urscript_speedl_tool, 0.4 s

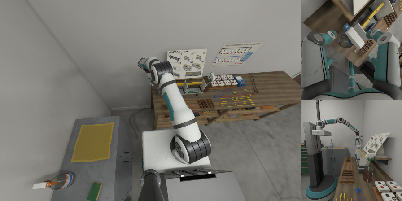R 59 776 739, 50 86 10, 1 11 -99, 120, tips 0 -68 147, 64 -21 147, 40 55 147, -40 55 147, -65 -21 147. Base. Head -5 58. Camera 1066, 0 85 52, 100 0 0

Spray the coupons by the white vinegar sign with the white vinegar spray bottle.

speedl(in_tool([-0.002, -0.001, 0.056, 0.00, -0.02, 0.00]), a=5)
rq_move(61)
set_thumb([0.000, 0.000, 0.000])
set_index([0.000, 0.000, 0.000])
set_middle([0.000, 0.000, 0.000])
set_ring([0.000, 0.000, 0.000])
set_little([0.000, 0.000, 0.000])
set_base([0.000, 0.000, 0.000])
set_head([0.00, 0.00])
